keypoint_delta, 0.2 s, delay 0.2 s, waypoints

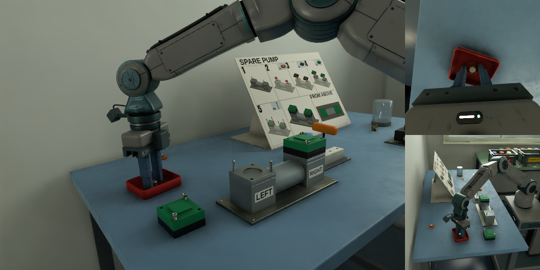R -127 255 581, 1 100 1, 41 -1 91, 28. Base. Camera 275, -2 26 96, 100 6 0

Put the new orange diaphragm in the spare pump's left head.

R500440500497500494503500506 B500500500
